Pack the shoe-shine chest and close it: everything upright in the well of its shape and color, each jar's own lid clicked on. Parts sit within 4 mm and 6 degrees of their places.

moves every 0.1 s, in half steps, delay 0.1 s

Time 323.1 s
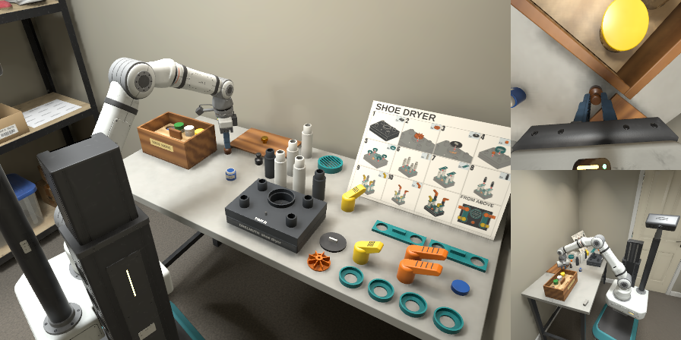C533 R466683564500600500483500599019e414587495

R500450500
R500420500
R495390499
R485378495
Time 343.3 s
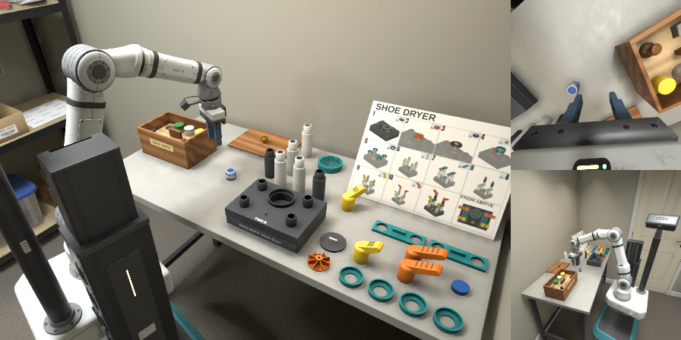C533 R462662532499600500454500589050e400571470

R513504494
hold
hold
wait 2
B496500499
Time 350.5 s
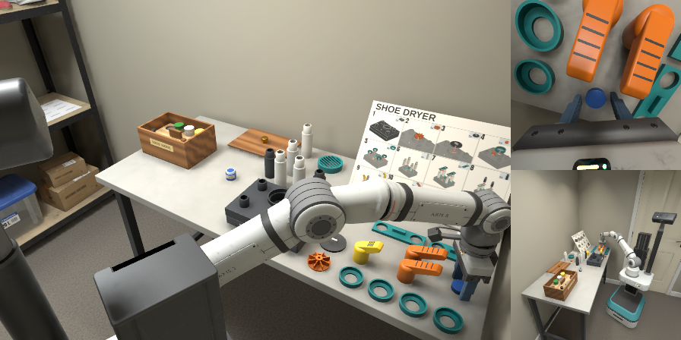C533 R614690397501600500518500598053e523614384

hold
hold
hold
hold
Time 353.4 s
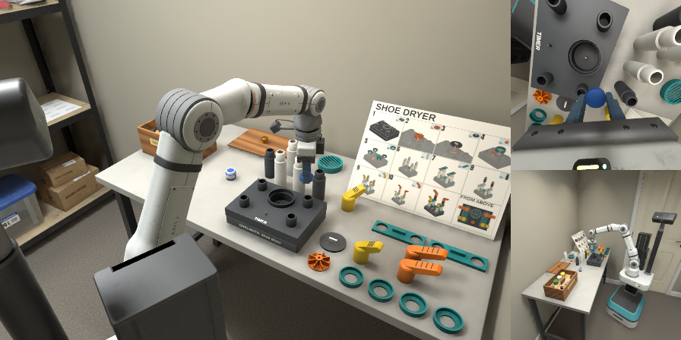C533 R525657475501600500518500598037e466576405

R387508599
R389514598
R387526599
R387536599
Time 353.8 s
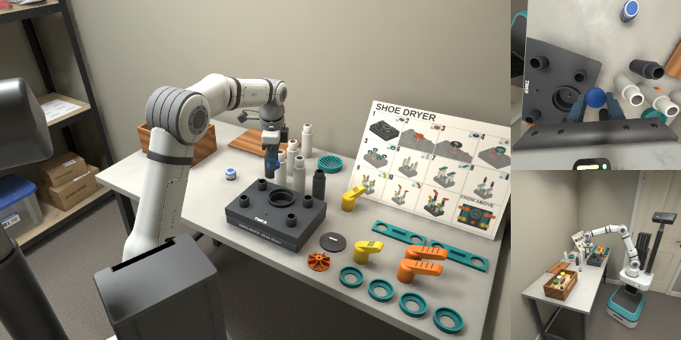C533 R502660494501600500518500598037e460578415

R387546599501498502500
R392546599
R398544590
R411536577
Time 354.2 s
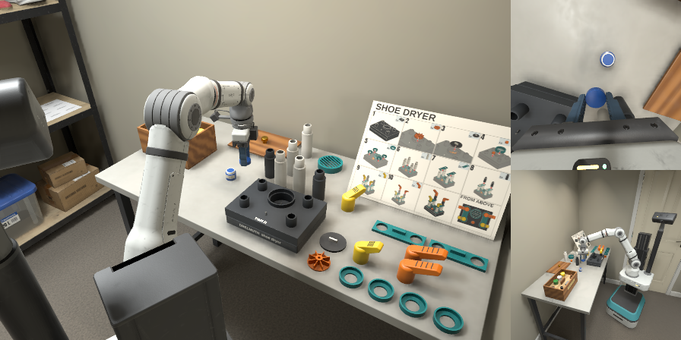C533 R480669514501600499517501598037e454585428

R439524554
R468512531
R488502512
R498500504501500502500
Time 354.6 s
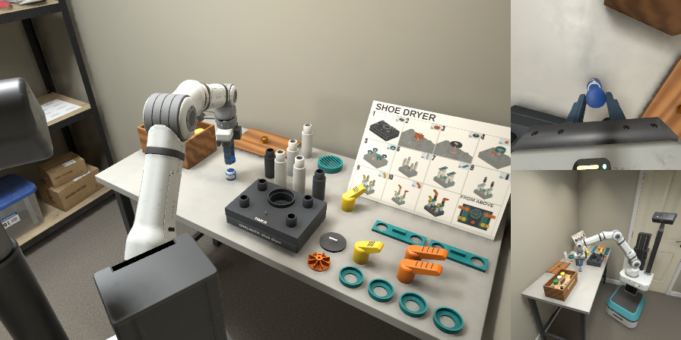C533 R472673521501600500517500599037e452588434

hold
hold
hold
R501518495
R503538489
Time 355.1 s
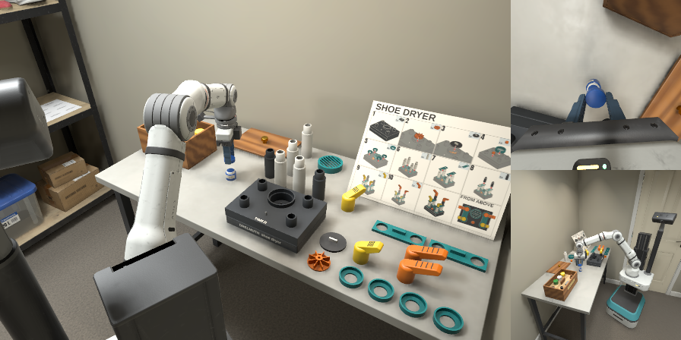C533 R472673522500600500517500599037e452588434

R501548490
R501540497
R500532500
R500526500
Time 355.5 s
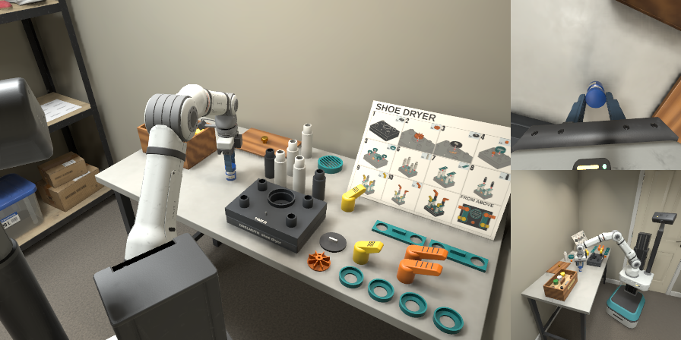C533 R472681520500600500517500599037e452590435

R500524500
R500522500
R500524500
R500520500
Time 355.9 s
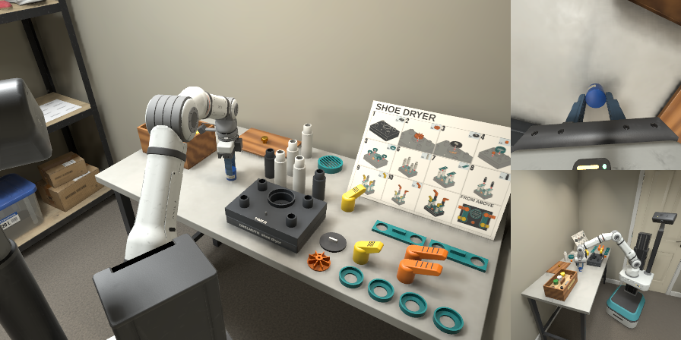C533 R472683520500600501517499599037e452590436

R500504500
R499486498
R499468498
R501456497
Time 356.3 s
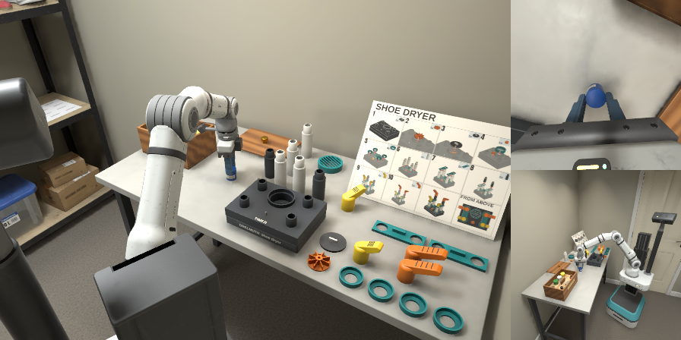C533 R472680520500600500517500599037e452589435

R502470499
R501488502
hold
hold
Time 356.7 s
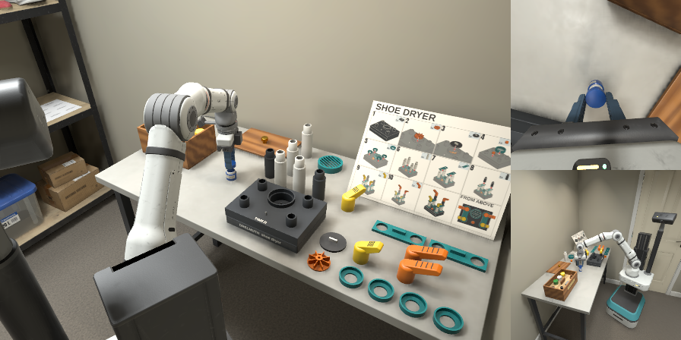C533 R472677520500600500517500599037e452588434

hold
R502512499
R502524499
R500528500
R500520500
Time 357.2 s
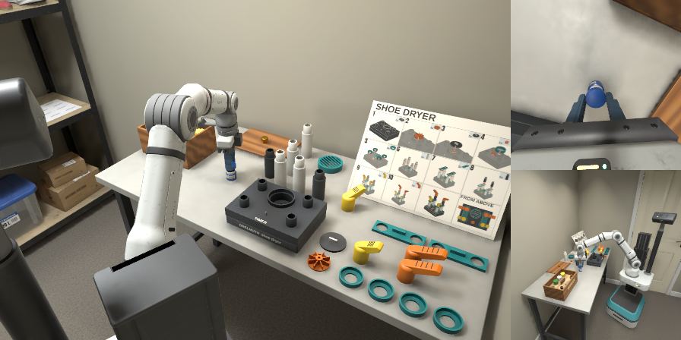C533 R472680520500600500517500599037e452589435

R500516500
R500516500500500500510
R500512500500500500508
hold
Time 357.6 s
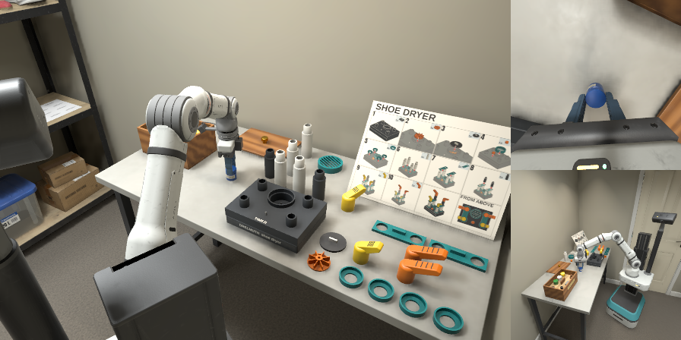C533 R472683520500600500517500599042e453590436

hold
hold
hold
R500484500
R498470501500500500473
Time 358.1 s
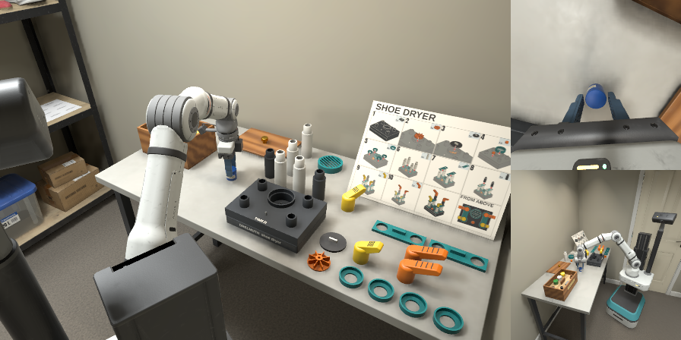C533 R472683520500600500517500599045e452590435

R497474499
hold
R500500500
hold
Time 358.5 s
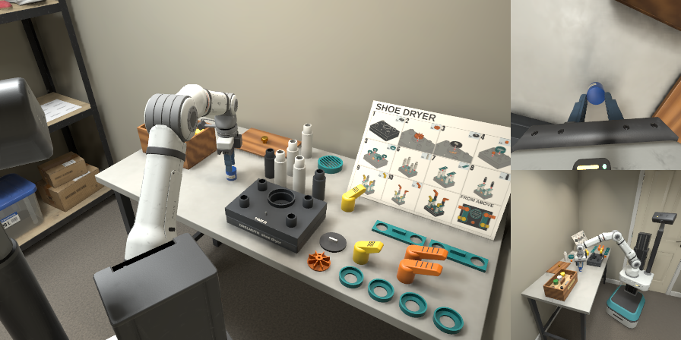C533 R472679520500600500517500599024e452589434

hold
hold
R500508500
R500516500
R500522500
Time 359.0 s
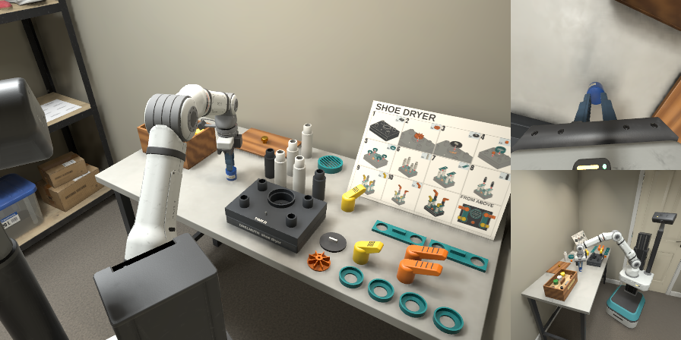C533 R472680520500600500517500599018e452589435

R500520500
R500530500
R500536500
R500536500
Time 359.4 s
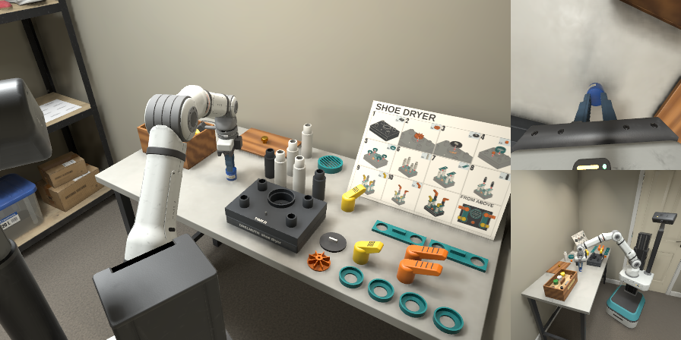C533 R472681520500600501517499599018e452589435

R500534500
R500522500
R500510500
R500498500
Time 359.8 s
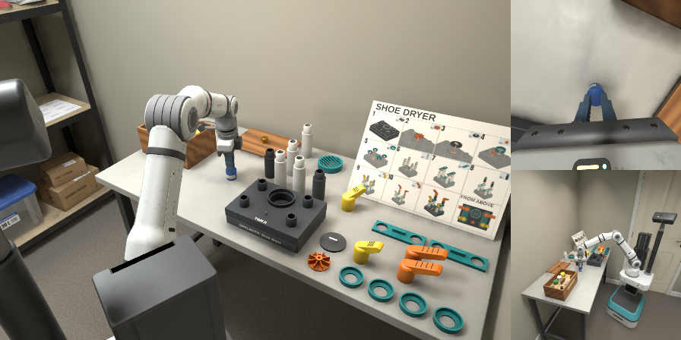C533 R472681520500600500517500599018e452589435

R500488500500500500529
R500486500
hold
hold
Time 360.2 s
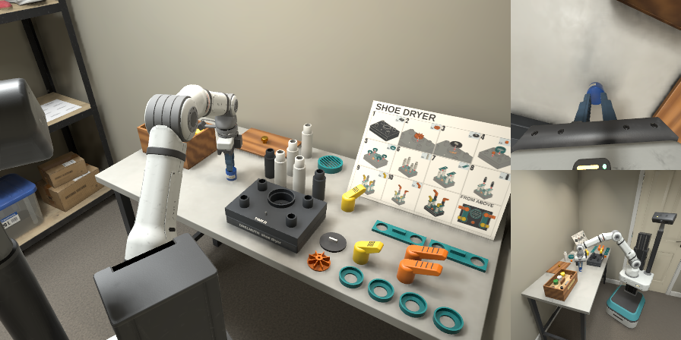C533 R472679520500600500517500599025e452589434

hold
hold
hold
R500508500
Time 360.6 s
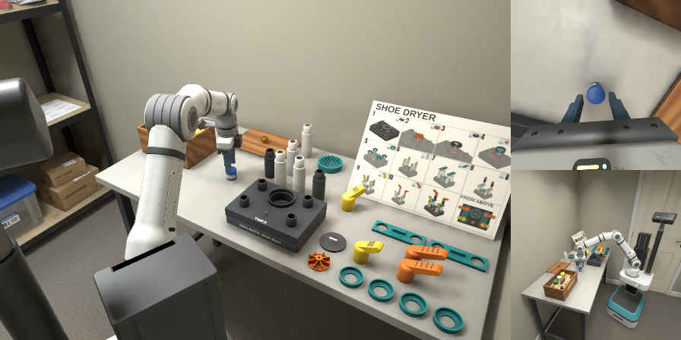C533 R472679520500600500517500599047e452589434

R500514500
R500520500
R500518500
R502512499
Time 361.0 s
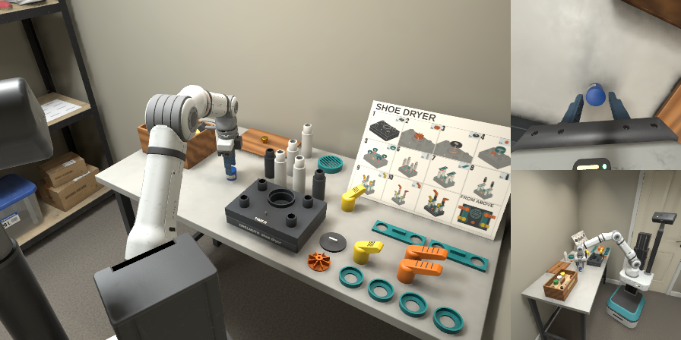C533 R472682520500600500517500599047e452590435

hold
hold
R500500500500500500478
hold
hold
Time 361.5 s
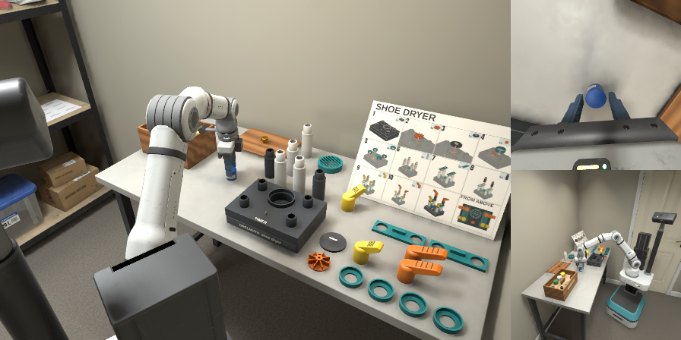C533 R472683520500600500517500599047e452590435

hold
hold
hold
hold
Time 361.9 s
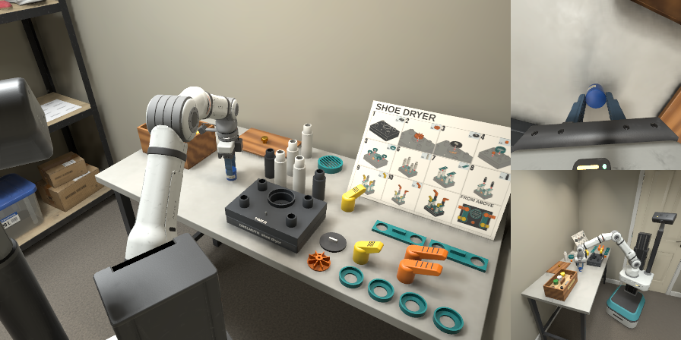C533 R472683520500600500517500599037e452590435

hold
R500486500
R499472498
R499464498
R500470500
R500482500
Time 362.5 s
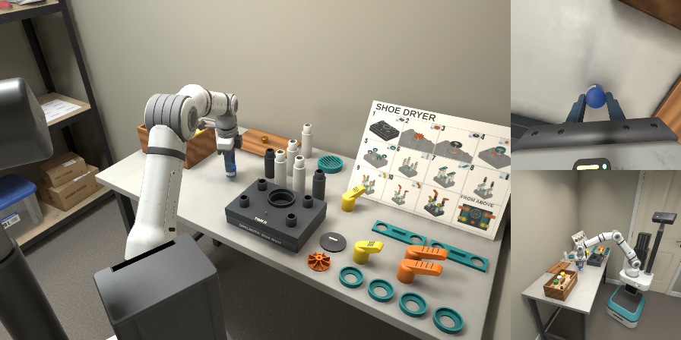C533 R472678520500600500517500599037e452588434

R500492500
hold
hold
R500488500
R500472500500502500500
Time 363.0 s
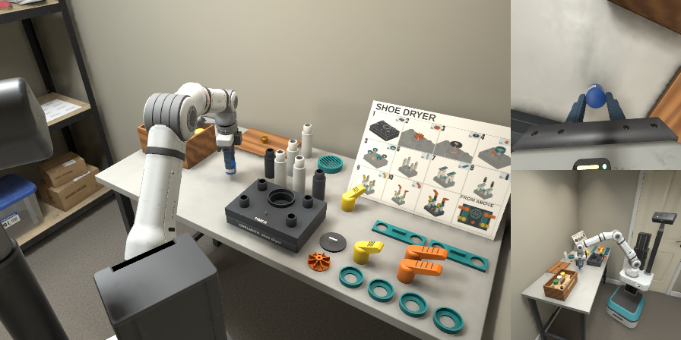C533 R472677520500600500517500599037e452588433

R499450498500508500500
R499440494500516500500
R498448489500538500500
R497468483500562500500
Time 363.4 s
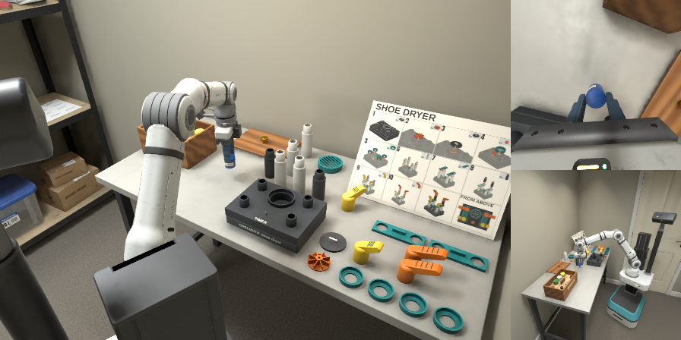C533 R472667519500600500525500597037e451586430

R496486479500582500500
R494496475501588502500
R493498474501592502500
R494500475499590503500
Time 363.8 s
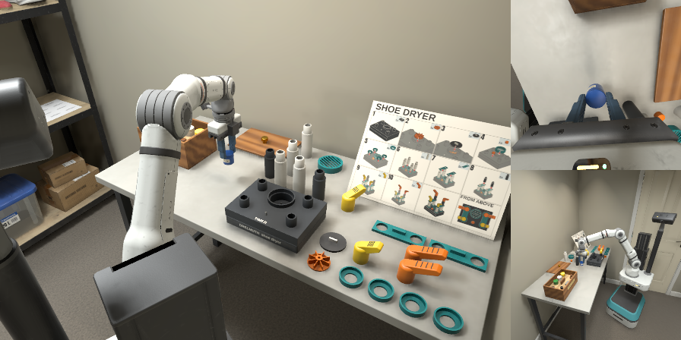C533 R471664515500600501572500569037e450582426

R495498477498584501500
R496500482500572500500
R497500488500548500500
R499500494500524500500
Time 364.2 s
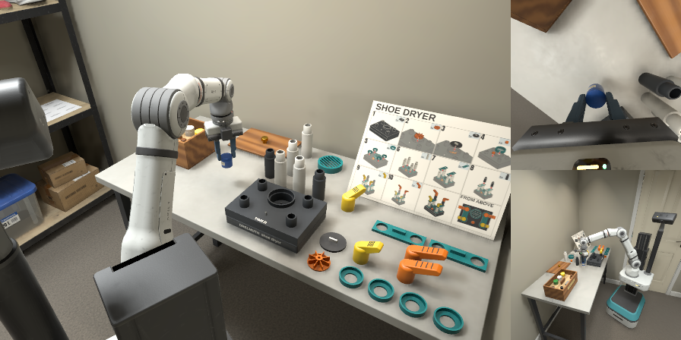C533 R470664511500600500598500521037e449580423

R501500497
hold
R500498500500500500500
hold
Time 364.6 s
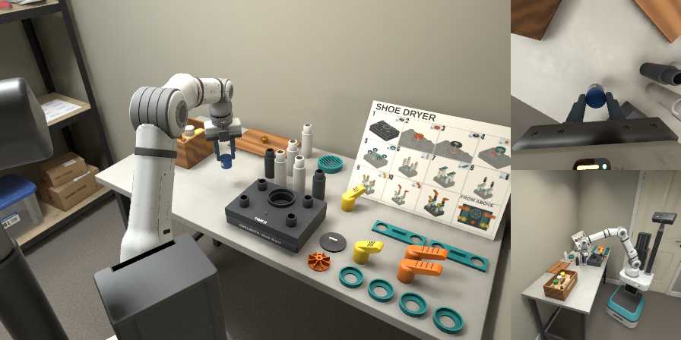C533 R470664510500600500599500515037e450580423

R500500500
hold
B504500498
B512500495
B522500490
B532499483
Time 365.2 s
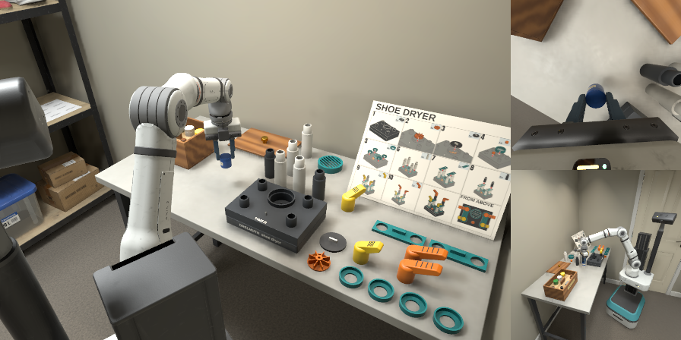C533 R468664513500600500599500515037e447580426

B540499477
B547499474
R500500500 B552498471
B554498468
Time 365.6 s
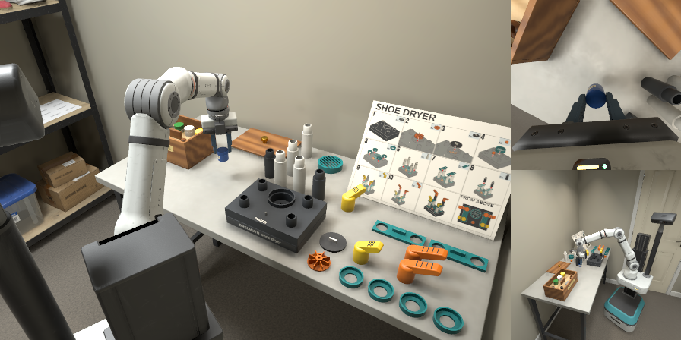C533 R465664526500600500599500512037e441580441

B555497468
B553497470
B549496473
B543496478
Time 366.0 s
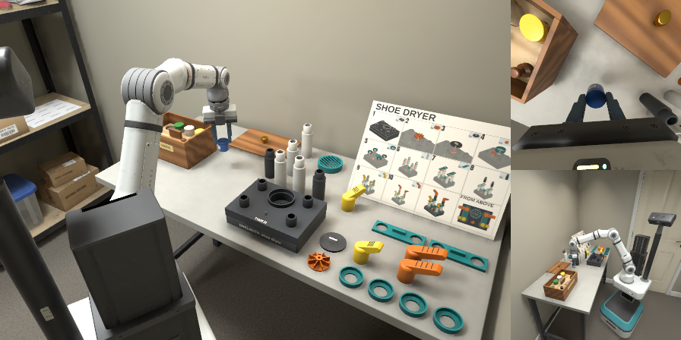C533 R465664542500600500600500504037e435580459

B536495484
R498500501 B527495493
B517494502
hold
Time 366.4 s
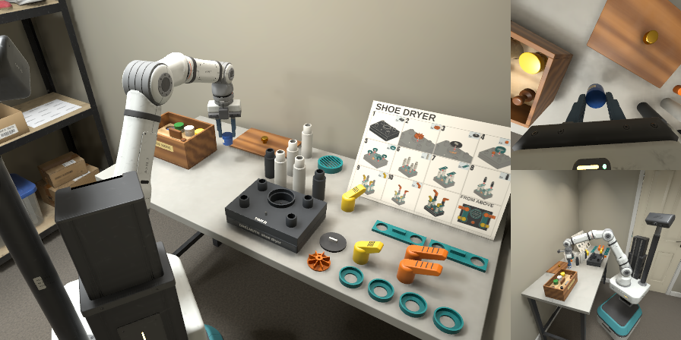C533 R468665551500600500600500498037e433580468

hold
hold
hold
hold
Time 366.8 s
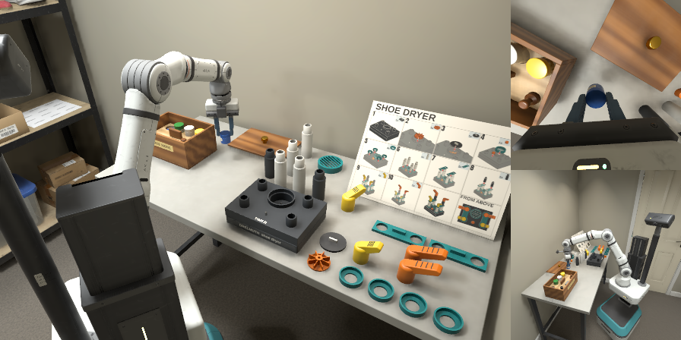C533 R466664552500600500600500499037e432580469

hold
R500498500 B500500500
R500492500
R500482500
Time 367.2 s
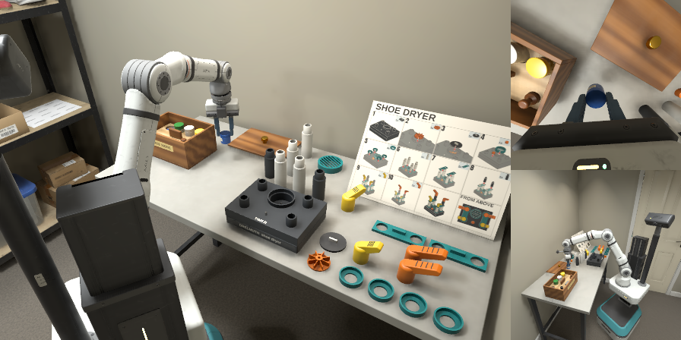C533 R466664551500600500600500499037e432580468

R498460501
R493440504500494500500
R476426515500478500500
R453428531500460500500
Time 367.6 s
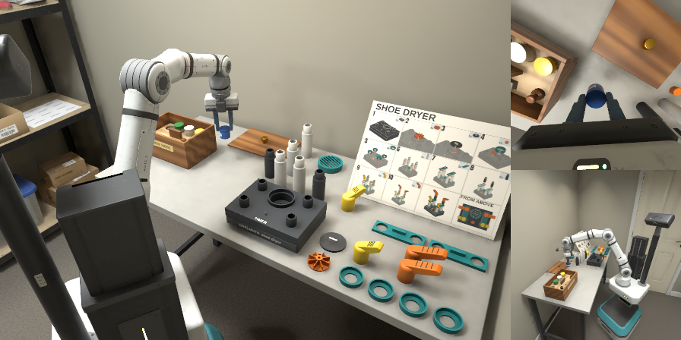C533 R466655552500600500600500502037e431579467

R425448550500438500500
R406470562500422500500
R396494571500412500500
R396506571500410500500
